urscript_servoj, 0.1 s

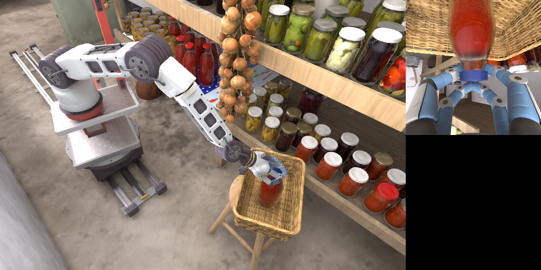R joints -36 66 75 -59 -24 -49, 954 576 179, 38 72 -58, -88 47 0, 31, tips 18 -23 146, 18 24 146, -18 3 146, -18 -7 146. Torso joints 265. Base. Camera 1269 76 959, -59 32 -74, 47 88 0
servoj([-0.6328, 1.1562, 1.3119, -1.0327, -0.4212, -0.8499])
rq_move(192)
set_thumb([0.018, -0.023, 0.146])
set_index([0.018, 0.024, 0.146])
set_middle([-0.018, 0.003, 0.146])
set_ring([-0.018, -0.007, 0.146])
set_torso([0.265])
set_base([0.000, 0.000, 0.0000])

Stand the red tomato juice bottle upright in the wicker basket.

servoj([-0.6353, 1.1539, 1.3142, -1.0306, -0.4156, -0.8534])
rq_move(217)
set_thumb([0.018, -0.024, 0.146])
set_index([0.018, 0.024, 0.147])
set_middle([-0.018, 0.003, 0.147])
set_ring([-0.018, -0.007, 0.147])
set_base([0.000, 0.000, 0.0001])
